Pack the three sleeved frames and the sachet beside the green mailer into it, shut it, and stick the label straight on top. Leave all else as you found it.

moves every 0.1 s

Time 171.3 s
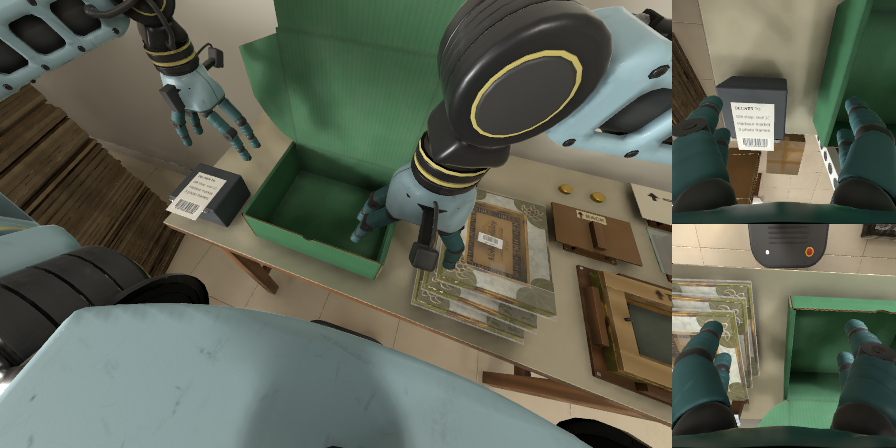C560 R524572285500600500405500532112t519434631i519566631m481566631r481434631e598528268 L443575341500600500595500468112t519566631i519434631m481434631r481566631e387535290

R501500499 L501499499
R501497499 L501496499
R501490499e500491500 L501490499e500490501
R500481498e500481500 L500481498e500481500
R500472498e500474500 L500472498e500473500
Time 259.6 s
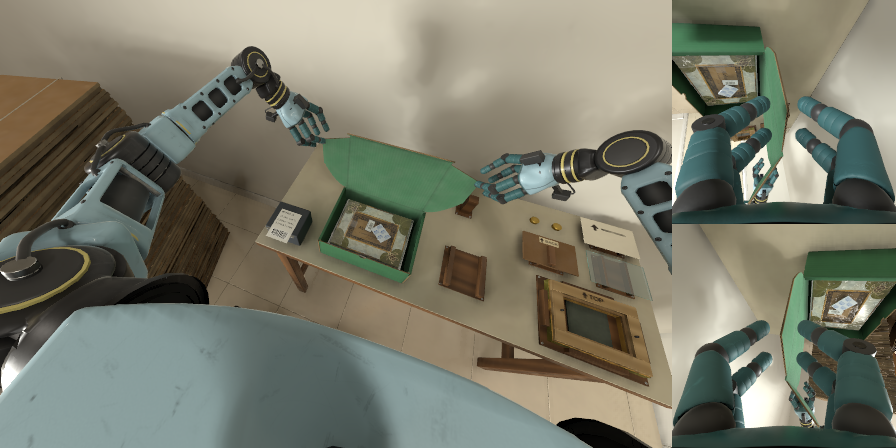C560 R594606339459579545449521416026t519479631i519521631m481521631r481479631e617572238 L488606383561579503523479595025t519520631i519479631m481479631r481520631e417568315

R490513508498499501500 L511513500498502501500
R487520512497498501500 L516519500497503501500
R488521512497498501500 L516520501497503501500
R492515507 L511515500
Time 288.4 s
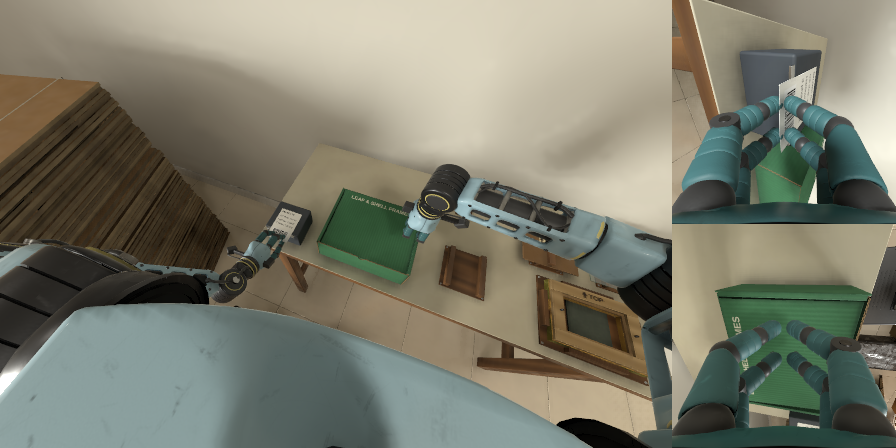C560 R554635323507598516462518409004t519490631i519510631m481510631r481490631e605566263 L452662330532547582517412544000t519508632i519492632m481492632r481508632e386578273

Lt500494497i500507496m500507496r500493496
Lt500491496i500511495m500512494r500489494
Lt500490495i500512494m500513493r500487493
L499498497m500512494r500488494
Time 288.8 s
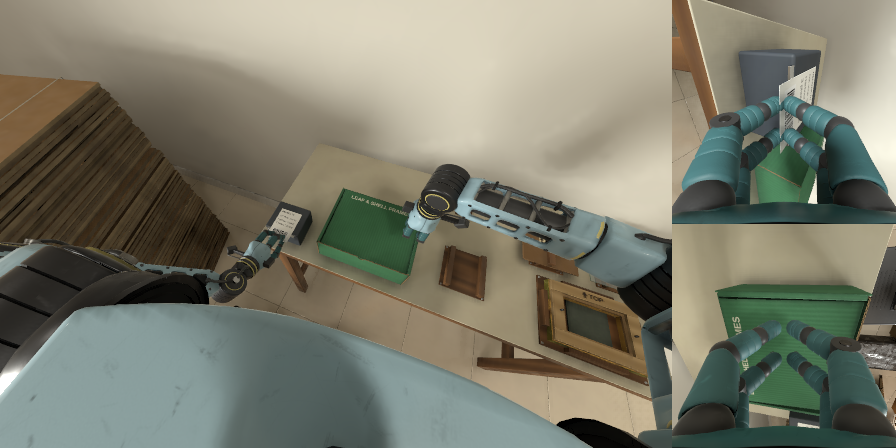C560 R554635323507598516462518409004t519490631i519510631m481510631r481490631e605566262 L452662330532547582517412544000t519506631i519493631m481493631r481507631e386578273

L498496493t500491496
L497492490
L496486488
L496478489
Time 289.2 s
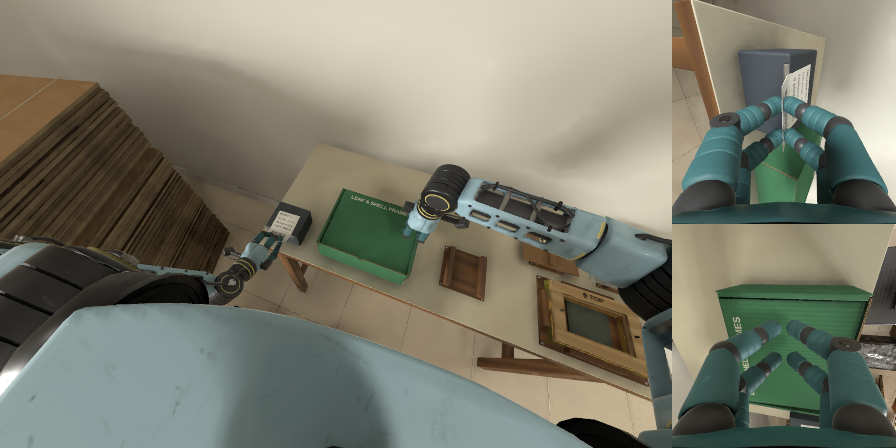C560 R554635323507598516462518409004t519490631i519510631m481510631r481490631e605566262 L451659327532547582517412544000t519505631i519493630m481494630r481506631e384576273

L498472494
L501467501
L504462507
L508460516
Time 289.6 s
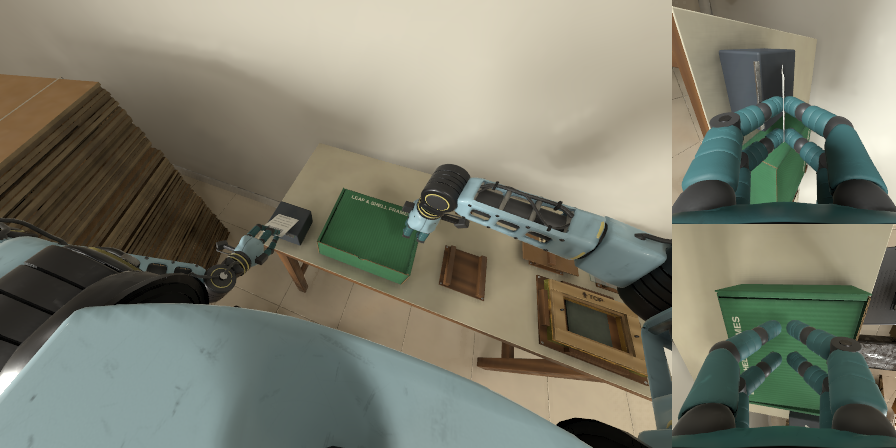C560 R554635323507598516462518409004t519490631i519510631m481510631r481490631e605566262 L452647329532548582517412544000t519505631i519493630m481494630r481506630e382567276

L512461524
L523466525
L538474519
R499499505 L552482508
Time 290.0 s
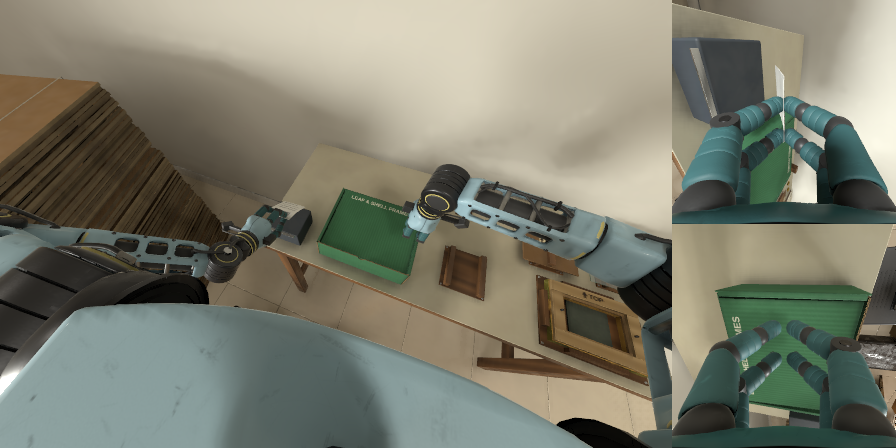C560 R554635323507598516462518409004t519490631i519510631m481510631r481490631e605566262 L461637336532547582517412544000t519505631i519493630m481494630r481506630e382564279

R496499517 L561490499500501500500
R493498529 L564494493
R490498536 L565496491
R487497538 L565496490
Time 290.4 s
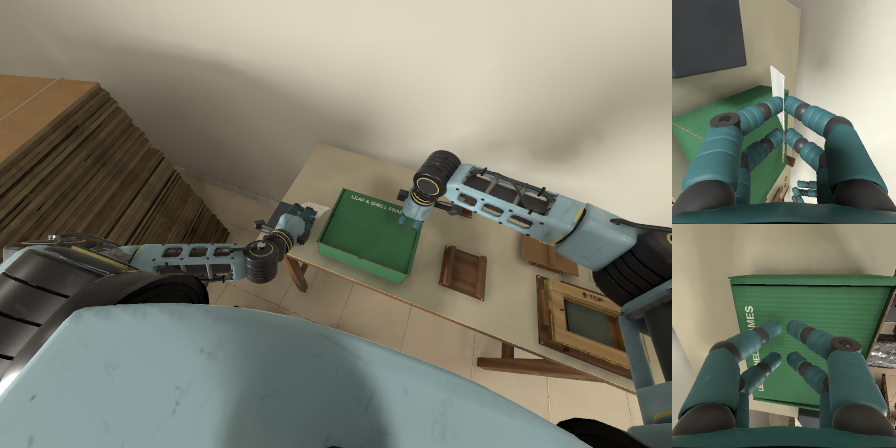C560 R552635333507599516462517409004t519490631i519510631m481510631r481490631e600566267 L482634335532548582518412544000t519505631i519493630m481494630r481506630e390584278

R483498536 L565496490
R478498533 L565496489501502499500m500509496
R473499528 L565496489
R468499524 L565496489
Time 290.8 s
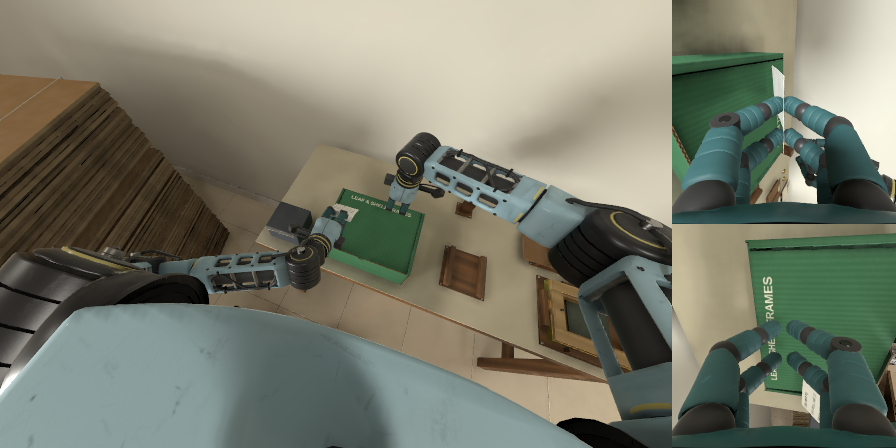C560 R544635345507599516462517409004t519490631i519510631m481510631r481490631e588567275 L505633331533547582518412543000t519505631i519493630m481494630r481506630e408602277

R464500519 L564496490500501500500
R463501516e460497515 L558501491
R463501513e459498513 L546509492
R470500510 L530512493
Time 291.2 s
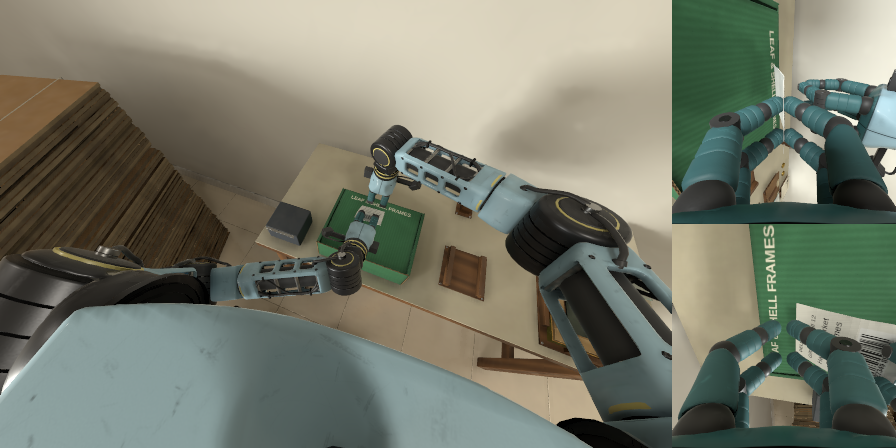C560 R532635351507599516462517409004t519490631i519510631m481510631r481490631e574567281 L523635328533547582518412543000t519505631i519493630m481494630r481506630e427611277

L514509495
R492499501 L505504497
hold
R500500498
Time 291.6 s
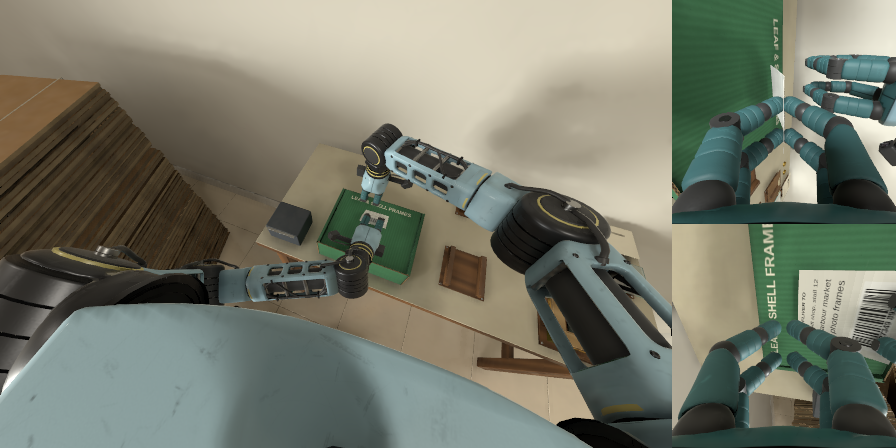C560 R528635352507598516462518409004t519490631i519510631m481510631r481490631e569567282 L526637328534547582518412543000t519505631i519493630m481494630r481506630e431612277

hold
L499504499499501501500
L499511497498502503500
R502503496498500501500 L499518495495502504500
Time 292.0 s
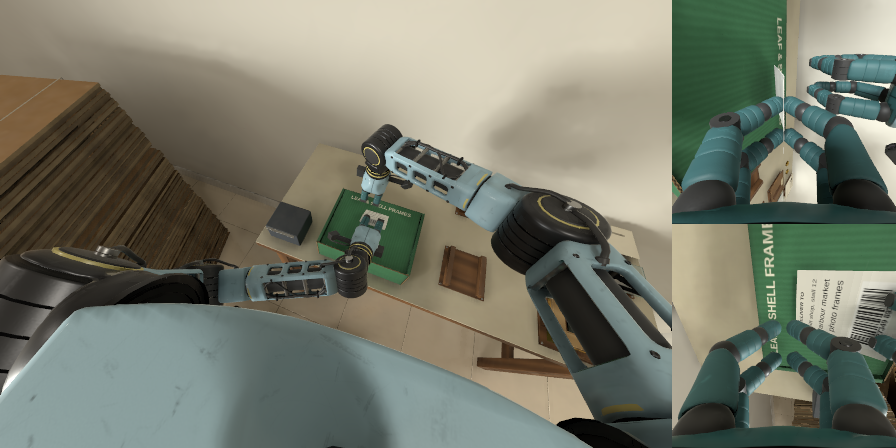C560 R528636352507598516462518409004t519490631i519510631m481510631r481490631e569567282 L526639327534549580520413544000t519505631i519493630m481494630r481506630e431612277

R506511492496500502500 L499521494493501505500
R510519487493500503500 L498522493490500505500
R511524485492500503500 L498521494488500505500
R510524485493500503500 L499520494486500506500
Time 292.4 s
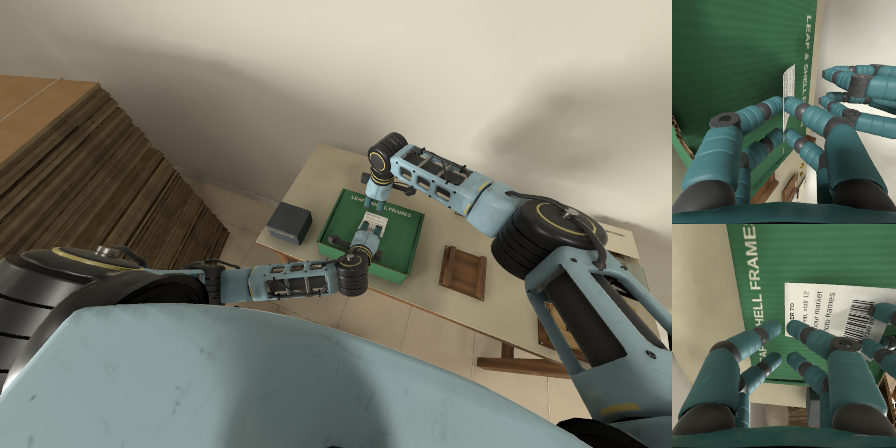C560 R531642348504600509462509408004t519490631i519510631m481510631r481490631e570570281 L525647325531560574526420554000t519505631i519493630m481494630r481506630e432612277

R508525486494500502500 L499519496485500506500
R505524489495500502500 L499515497488500505500
R503524491 L499510498492500503500
R500522494
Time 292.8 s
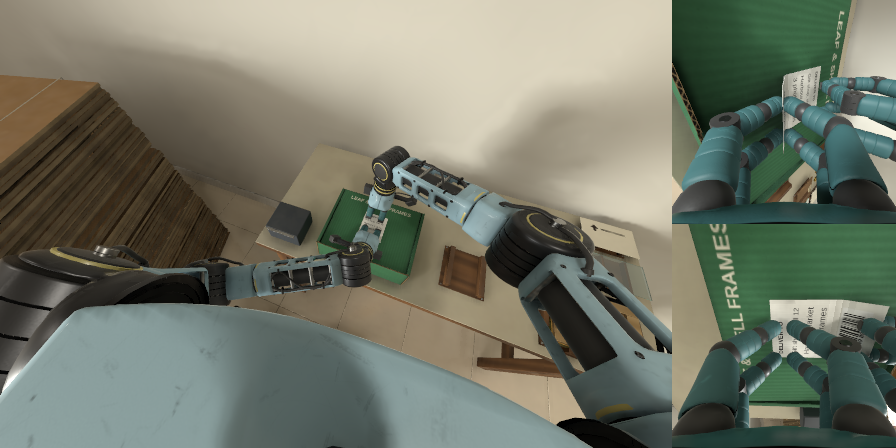C560 R533651344501600503461503408004t519490631i519510631m481510631r481490631e570574279 L525652325528571565530429564000t519505631i519493630m481494630r481506630e434612278

R499519495 L500501500
R499513496
R500507497
hold
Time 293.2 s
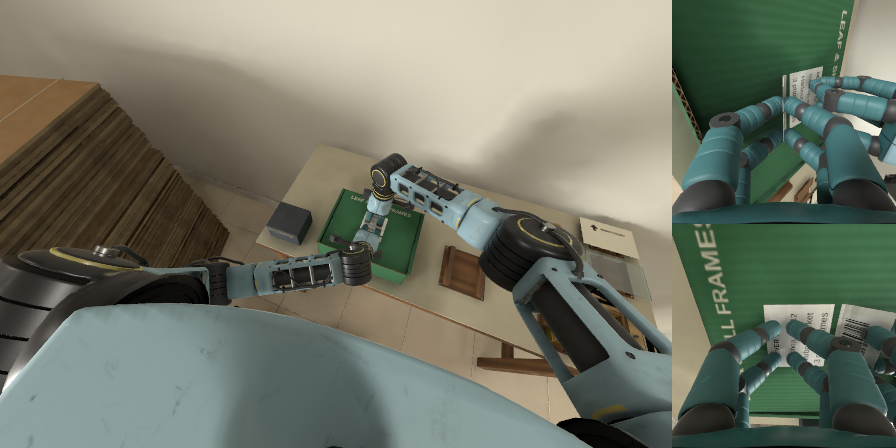C560 R533655344502600503462504408004t519490631i519510631m481510631r481490631e569576279 L525653325527571565530430564000t519505631i519493630m481494630r481506630e434612278

hold
Lt500503499i500498500m500497500r500502500
Lm500498500
Lt500503499i500498500m500498500r500502500
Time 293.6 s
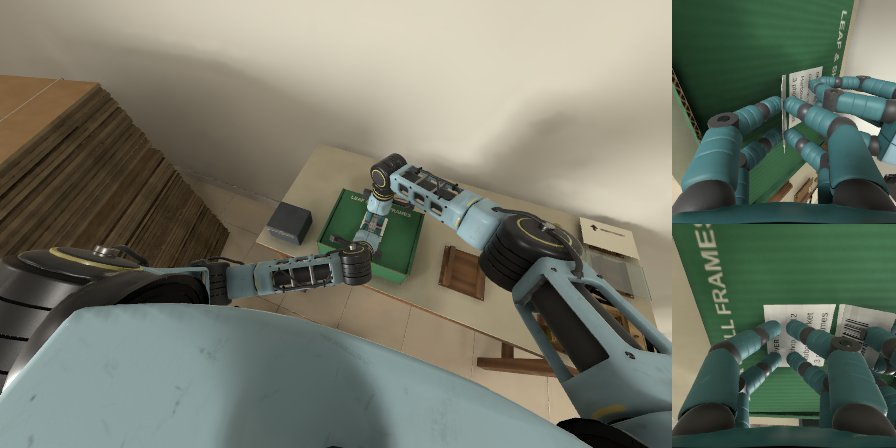C560 R533655344502600503462504408004t519490631i519510631m481510631r481490631e568576279 L525652325528571565530430564000t519507630i519492630m481492630r481508631e434612278

Ri500501500 Lt500503500i500498500m500498500r500502500
Lt500505501i500498500m500497501r500502500
Lt500506501i500498500m500496501r500502500
Lt500506501i500498500m500496501r500502500
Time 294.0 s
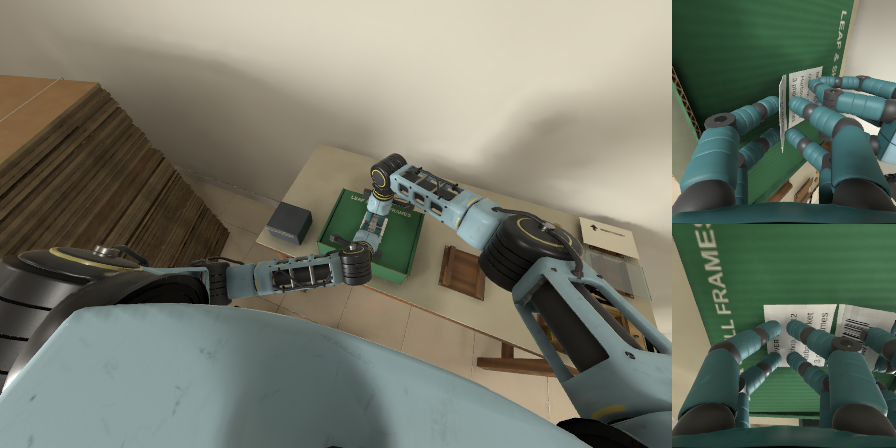C560 R533655344502600504462504408004t519490631i519510631m481510631r481490631e568576279 L525652325527571565530429564008t519513630i519489631m481489631r481510631e434612278

Lt500505501i500498500r500502500
Li500498499r500502499
Rt500499500i500501501 Li500498500m500499500r500502500
Li500498500r500502500
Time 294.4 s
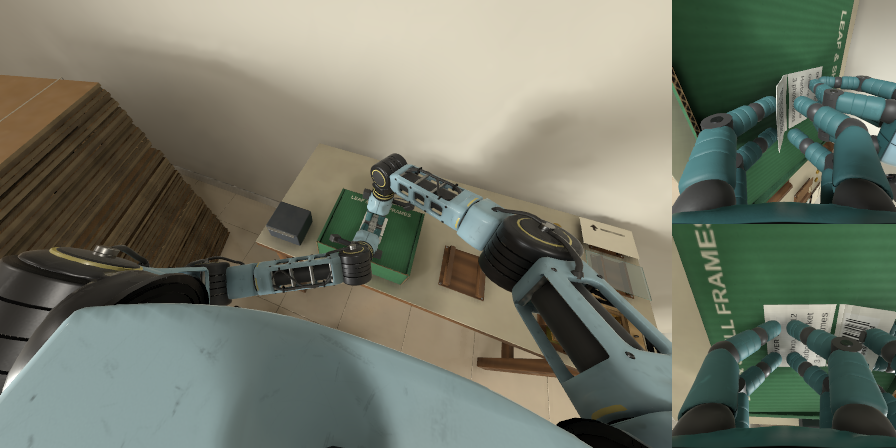C560 R533655344502600504462504408004t519490631i519510631m481510631r481490631e569576279 L525652325527571565530429564014t519517631i519487631m481487631r481512630e434612278

Li500499499r500503500
Rm500501501 Li500500499r500503500
Ri500502501 L500500499499500500500i500502499r500503500
L500500500494500503500i500504499r500504500
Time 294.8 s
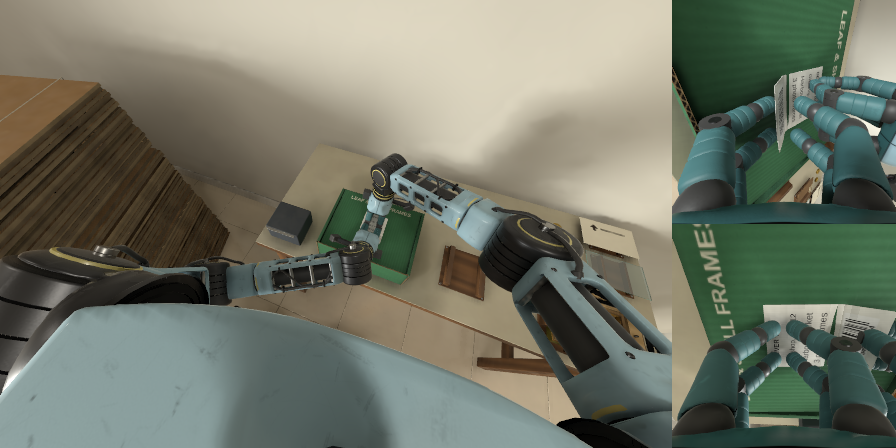C560 R533655344501600503462504408004t519489631i519510631m481510631r481489631e569576279 L525653325527571564530430565015t519517631i519486630m481487631r481515630e434612278

Rr500500501 L500500500488500505500
L500500500483500507500i500503500
L500500499482500507500
Rt500500501m500502501 L499499496485501506500
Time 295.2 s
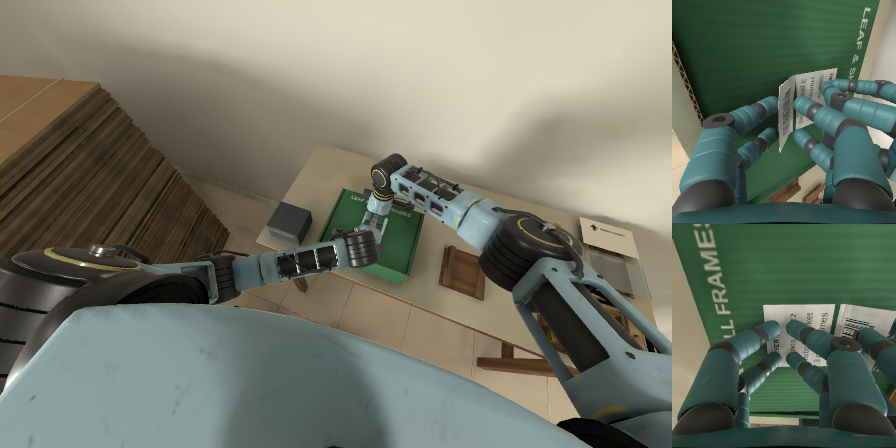C560 R533655344501600504461504408005t519489631i519510631m481510631r481490631e569576279 L525653325521584550535446576012t519517631i519489630m481487631r481518630e438612281

L498498492490501504500i500499501
Ri500503501 L495497487i500498501
Ri500502501 L494495483i500498500
L494495484
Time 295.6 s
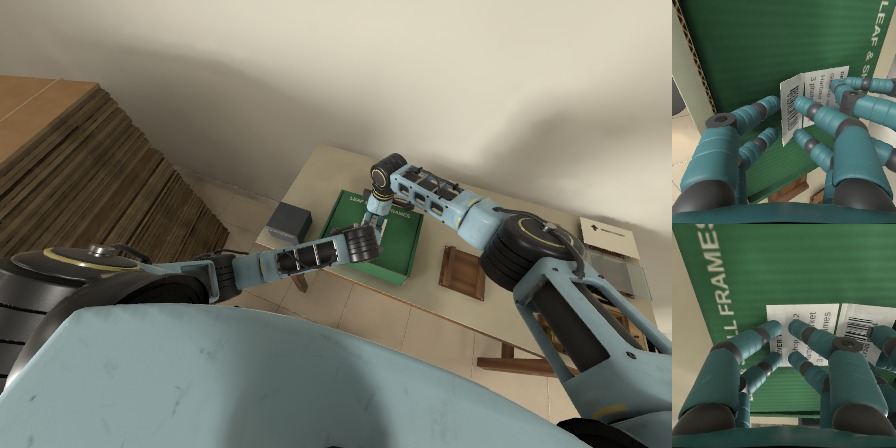C560 R532654344501600503462503408005t519490631i519512631m481512632r481490631e569576279 L523652321520587544537451579012t519517631i519488631m481487631r481518630e438612281

Rr500499500 Li500498500
Lt500501500i500498500r500501501
Ri500501500m500499500 Lt500502500
Rt500499500 Lt500502500r500501501
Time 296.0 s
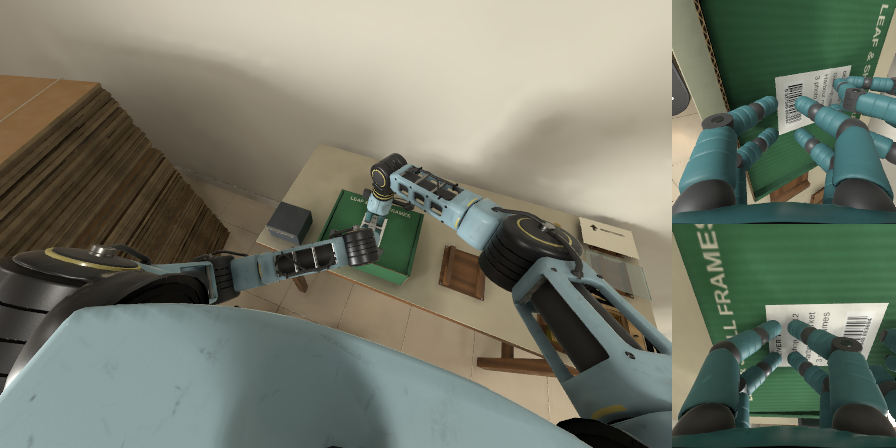C560 R533654344501600503462504408005t519490631i519511631m481511632r481490631e569576279 L523652320520587545537451579016t519518631i519486631m481487631r481519631e438612281

Lr500501500
Lt500501500
Ri500500501
L501501501
hold
Ri500500501
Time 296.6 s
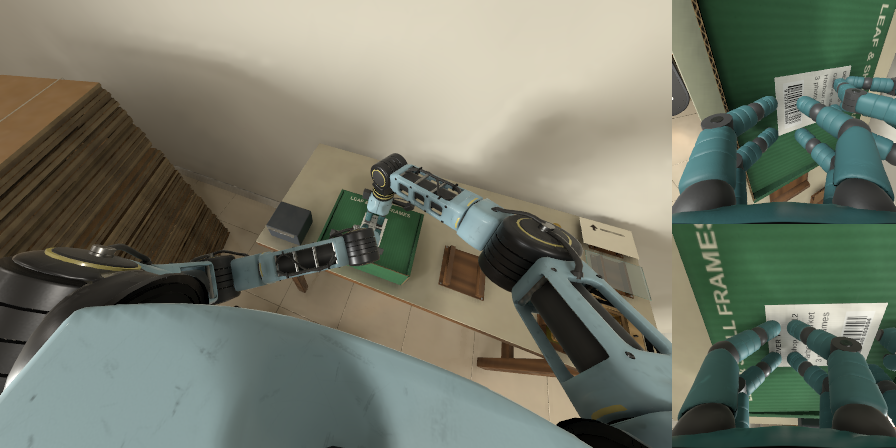C560 R533654344501600503462503408005t519489631i519511631m481511631r481489631e569576279 L523652320520587545537451579017t519519631i519486631m481487631r481519631e438612281

Ri500499500
Ri500500499
Ri500500499
R501503498502500499500t501500500m500499500 L493496497
R500503495506500497500m500499499 L481488494
R497502489508500496500 L469482494501500500500
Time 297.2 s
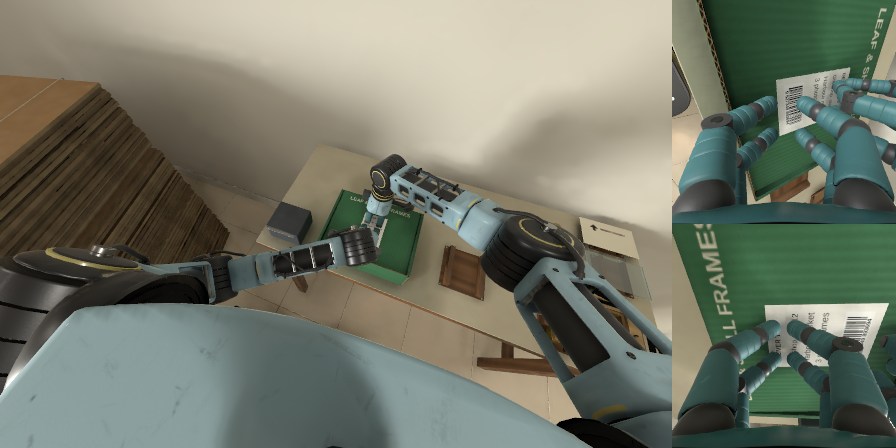C560 R532655344502600505462506408005t519489631i519510631m481510631r481489631e570576279 L521651319520587545537451579017t519519631i519486631m481487631r481519631e435612281

R494502482508500497500i500500501m500499500e520499496 L462480499503499499500
R492502477505500498500 L461482506505499498500
R491502474t499500500 L461485513507500498500
R490502473500500500500i500504502m500503502 L463487517508500498500
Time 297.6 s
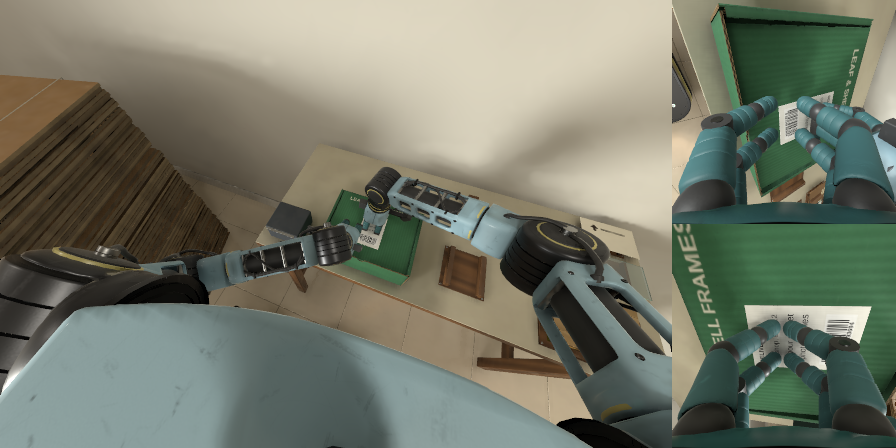C560 R530655337505599513462514409002t519489631i519507630m481507630r481489631e576576277 L508644321521585549535447577017t519519631i519486631m481487631r481520631e421608280

R490502473497500501500i500505502m500504502 L464488518508500498500
R491503474494500502500i500505502m500504502 L472491514506500498500
R491503476492500503500i500506502m500505502 L484494508
R493503481492500503500
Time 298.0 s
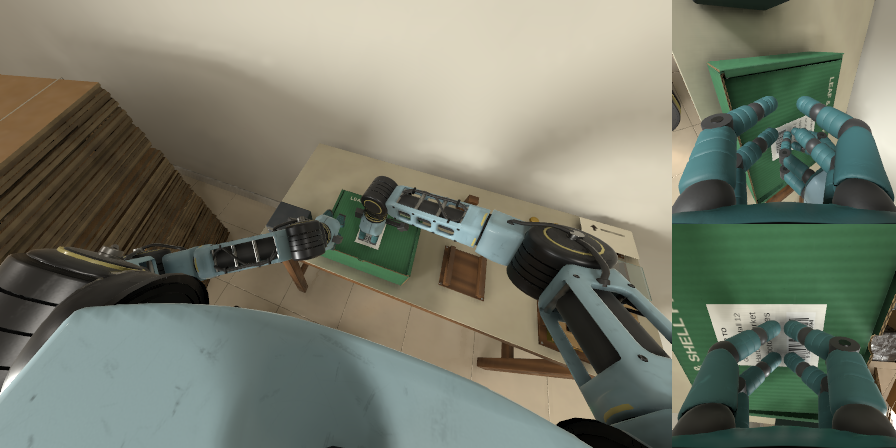C560 R527655329503600508462509408002t518489631i519508630m481507630r481489631e579577275 L498641327524580555534440573017t519519631i519486631m481487631r481520631e410602280

Ri500507503m500506502
Rm500506502
hold
L500500499
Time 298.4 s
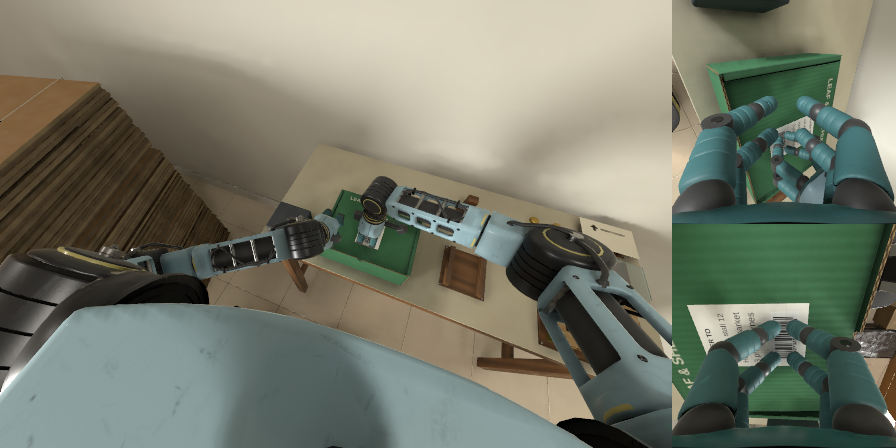C560 R525655327502600504462504408005t518489631i519510631m481511631r481489631e579578275 L497641327524580555534440573017t519519631i519486631m481487631r481520631e410602280

Rm500504501r500502500
R501497497t500489500i500519501m500517500r500489499 L498497502t500503500i500491500m500491500r500503500
R501486497t500488500i500521500m500520500r500486499 L494493506
R506472497i500521499m500519499 L490488512
R513459498i500505499m500503499r500495500 L486483516
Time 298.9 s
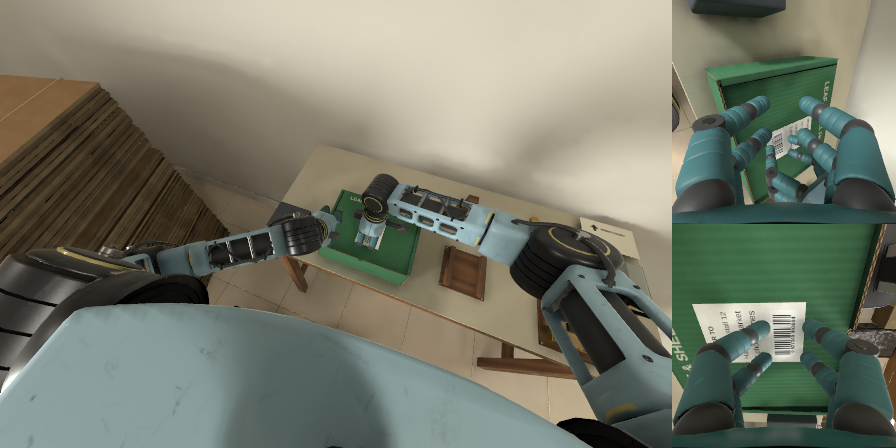C560 R526651326502600504462504408033t518478631i519528632m481528631r481478631e581576275 L496639329524580555534440573027t519522631i519479631m481479631r481522631e408601281

R519452497i500496500m500496500 L484481519
R524449497i500493500m500493500r500501500 L483479520
R524451496r500501500 L484481518e489488506
R523457496e522478495 L487484515
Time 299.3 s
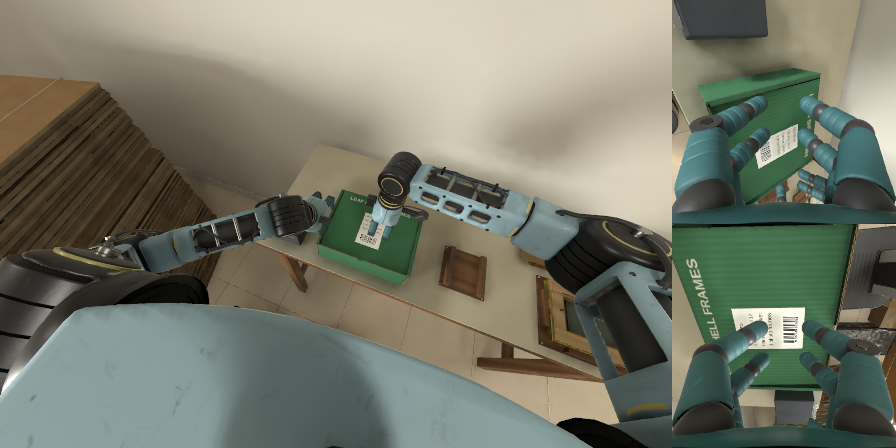C560 R533635325502600504462505408031t518477631i519524631m481524631r481477631e590569274 L490632336524580555534440573029t519522631i519477631m481478631r481522631e404595284

R517468497 L490489511
R510481498499500500500 L495493506
Ri500499500
hold
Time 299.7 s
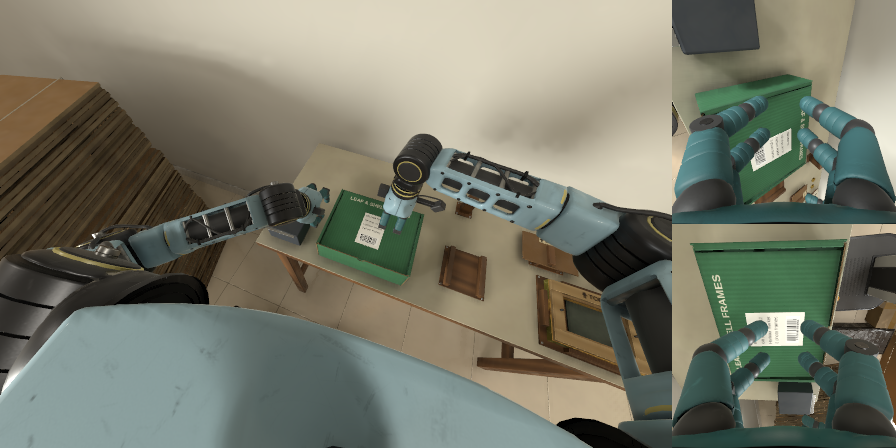C560 R537626325501600504462504408030t518477631i519523631m481523631r481477631e594564273 L487629339524580555534440573029t519522631i519477631m481478631r481522631e402593285

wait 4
L500500498
hold
hold
L501499498
hold
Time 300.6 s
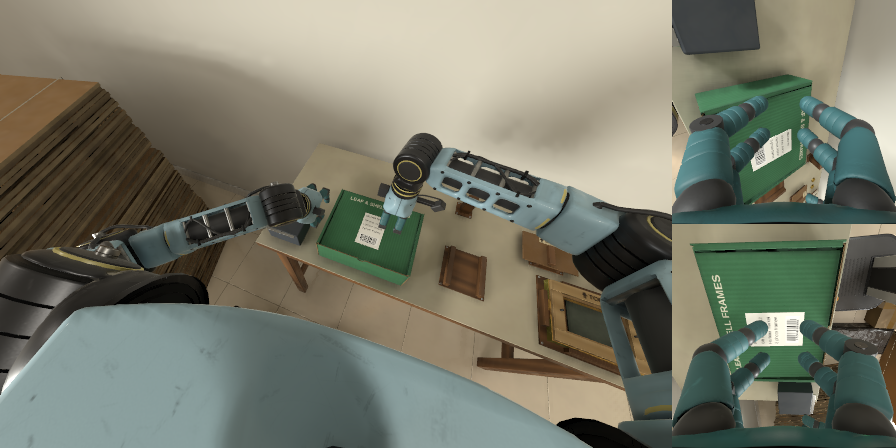C560 R537626325502600503462504408029t518477631i519523631m481523631r481477631e594564273 L488630339524580555534440573029t519522631i519477631m481478631r481522631e402593285

hold
hold
hold
hold
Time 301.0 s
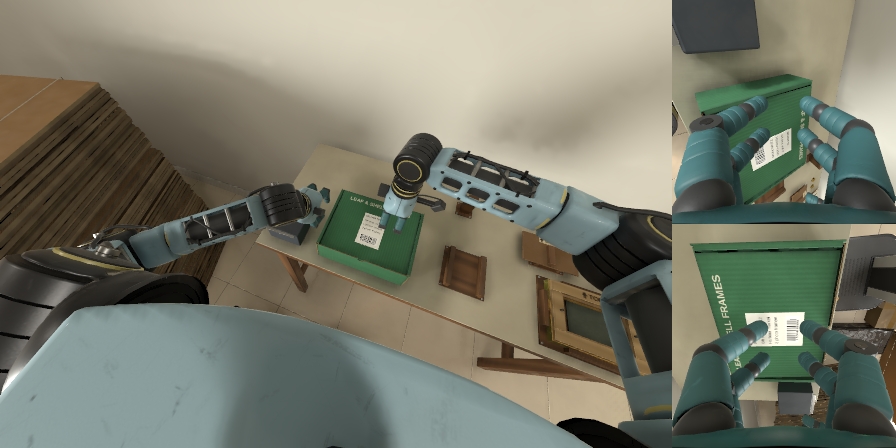C560 R537626325501600503462504408029t518477631i519523631m481523631r481477631e594564273 L488629339524580555534440573029t519522631i519477631m481478631r481522631e402593285

hold
hold
hold
hold
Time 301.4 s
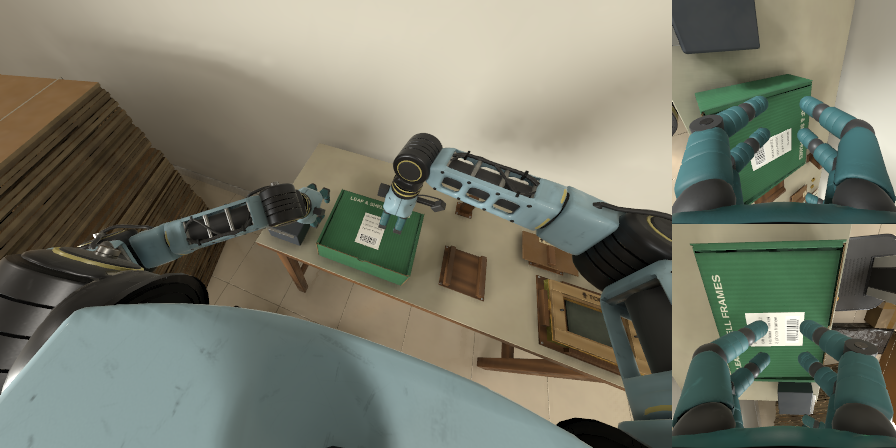C560 R537626325502600503462504408029t518477631i519523631m481523631r481477631e594564273 L488629339524580555534440573029t519522631i519477631m481478631r481522631e402593285

done
